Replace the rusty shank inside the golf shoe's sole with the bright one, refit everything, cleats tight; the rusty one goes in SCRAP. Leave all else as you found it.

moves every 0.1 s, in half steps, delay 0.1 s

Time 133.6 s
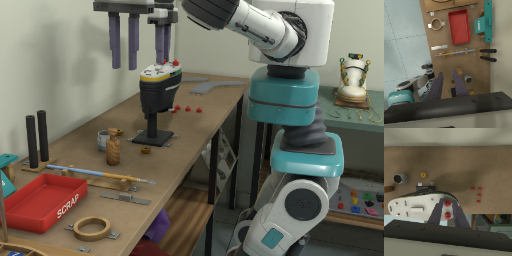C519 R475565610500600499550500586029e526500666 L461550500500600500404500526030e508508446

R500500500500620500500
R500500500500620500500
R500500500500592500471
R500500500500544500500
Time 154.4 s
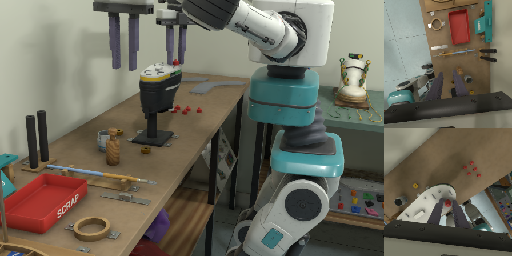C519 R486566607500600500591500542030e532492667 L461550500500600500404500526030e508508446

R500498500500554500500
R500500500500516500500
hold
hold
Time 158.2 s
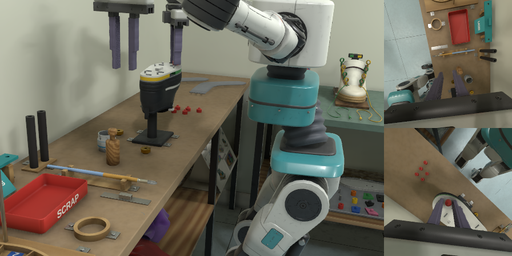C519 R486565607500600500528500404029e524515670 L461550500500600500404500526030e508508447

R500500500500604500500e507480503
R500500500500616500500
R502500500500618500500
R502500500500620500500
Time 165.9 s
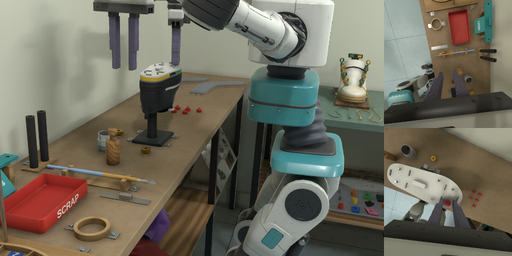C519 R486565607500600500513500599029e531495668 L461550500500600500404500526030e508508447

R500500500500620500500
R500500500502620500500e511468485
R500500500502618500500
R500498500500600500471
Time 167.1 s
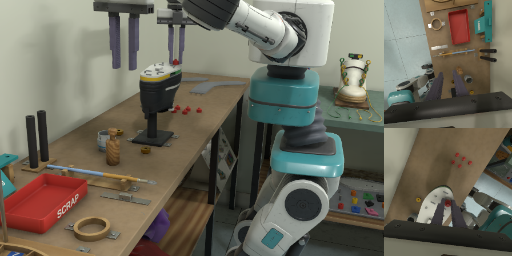C519 R487565607500600500599500512020e534486664 L461550500500600500404500526030e508508446

R500498500500382500500e491524512
R500498500498382500500
R500498500500382500500
R500498500500380500500
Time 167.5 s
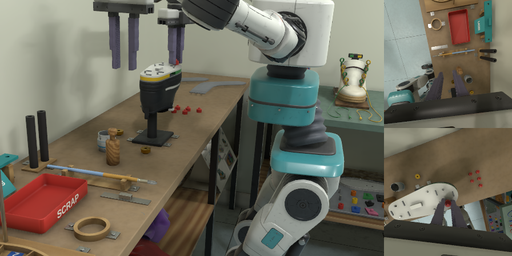C519 R486565607500600500558500582020e532492666 L461550499500600500404500526030e508508446

R502498500500380500500e494524510
R502496502500380500500
R502496502500380498500
R502496502500382498500
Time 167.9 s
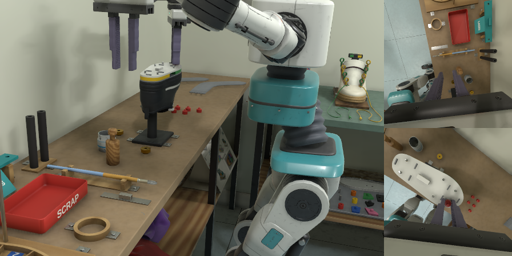C519 R486565607499600500472500596020e530498668 L461551499500600500404500526030e508508447

R500496502500382500500e493518504
R501496504500380500500
R501496504500380498500
R501496504500380500500e494516501
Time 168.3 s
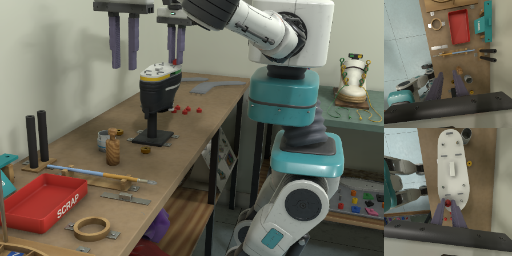C519 R486565607499600500408499538020e528503669 L461550499500600500404500526030e508508447

R501496504500382500500
R499494504502382500500
R499494504502380500500
R498494502500380500500
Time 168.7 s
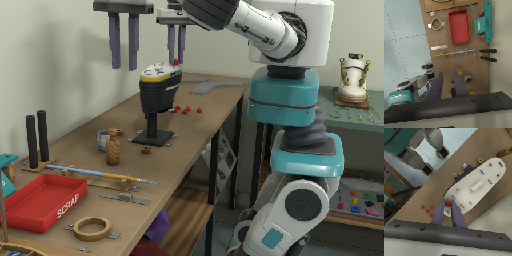C519 R487565607500600500413500452020e526507670 L461550499500600500404500526030e508508446

R498494502500382500500e496510499
R498494502500382502500
R498498502500380502500
R498500500502398500500
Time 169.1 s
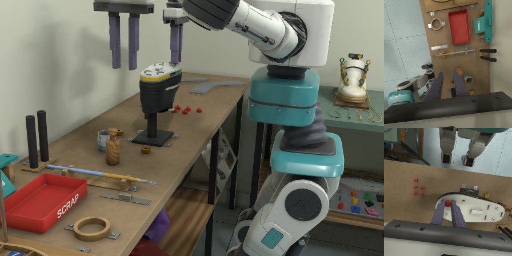C519 R487564607500600499483499401020e525511670 L461550500500600500404500526030e508508447

R498500500502446500500
R500502500500484500500
hold
R500502500
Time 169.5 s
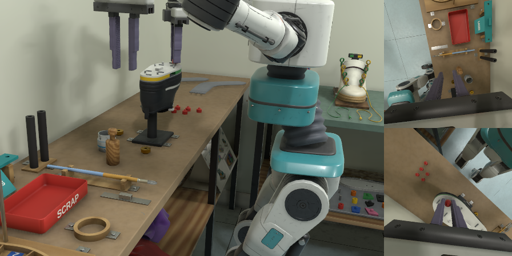C519 R486564607500600500530500405020e524513670 L461550500500600500404500526030e508508447

R500498500
R500486500
R504474507500512500500e511470502
R514464524500542500500e530450516
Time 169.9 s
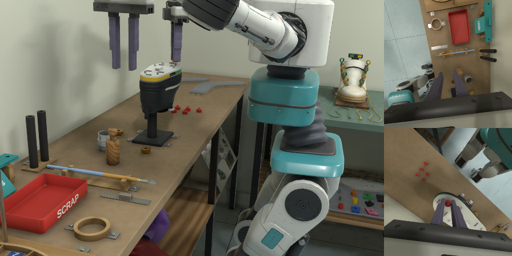C519 R487562607500600500529500404020e524513670 L461550500500600500404500526030e508508446

R525464548500574500500e547458535
R539474573500592500500e564478555
R547490590500600500500e576494565
R548506594500604498500e582506565
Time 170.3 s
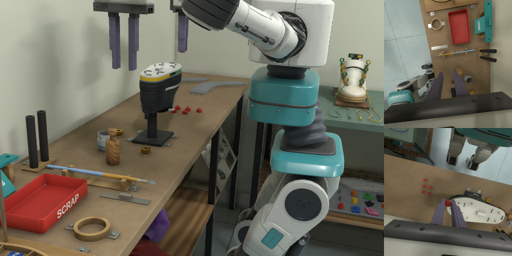C519 R493556620499600500472500404020e534505677 L461550500500600500404500526030e508508446

R544524584500606498500e576514555
R533546566502606498500e561520542
R526564550502604498500e548526532
R519578537502604500500e539528526
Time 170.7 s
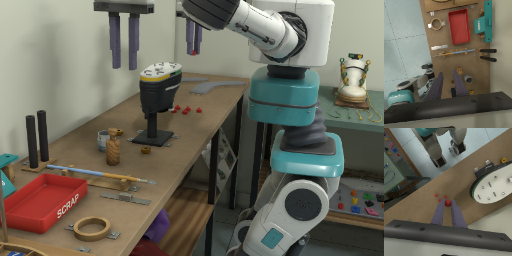C519 R502563636500600500412500453020e551507690 L461550500500600500404500526030e508508446

R515588529500606500500
R511594522500606500500
R510600516500606500500
R507604513500604502500
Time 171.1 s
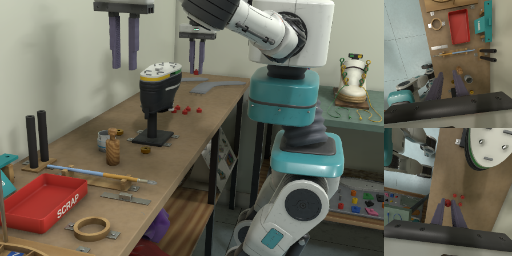C519 R505583642500600500404500530020e558515694 L461550500500600500404500526030e508508446

R505608511500604502500
R504610507500604500500
R501602504500596500500
R500584502500578502500
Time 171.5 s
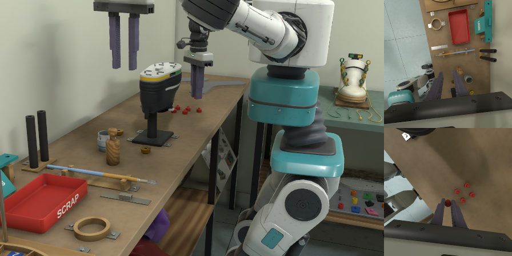C519 R506607644501600500453500588020e558524696 L461550500500600500404500526030e508508446

R500564502500556502500
R500546500500528502500
R500530500500508500500
R500514500
